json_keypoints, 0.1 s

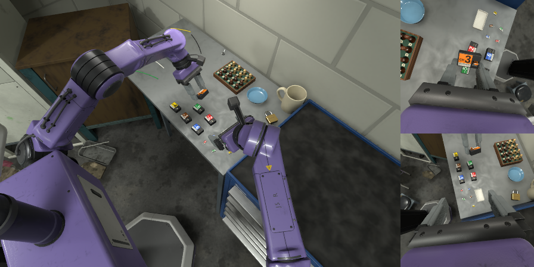R 528 1 219, 12 64 -76, 99 -4 12, 94. L 597 242 113, 11 -49 -86, -98 -22 1, 44. Camera 276 -250 824, 26 42 -87, 80 -60 -5
{"right": {"points": [514.0, -75.8, 310.2, 471.9, 3.5, 212.3, 584.9, -1.1, 226.3]}, "left": {"points": [584.7, 301.4, 216.7, 566.2, 235.4, 113.1, 628.6, 249.4, 112.8]}}

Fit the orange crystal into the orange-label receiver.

{"right": {"points": [500.2, -106.2, 319.0, 456.6, -28.6, 220.4, 569.7, -31.9, 233.6]}, "left": {"points": [584.8, 342.6, 209.0, 570.1, 296.0, 96.2, 620.9, 314.3, 94.9]}}
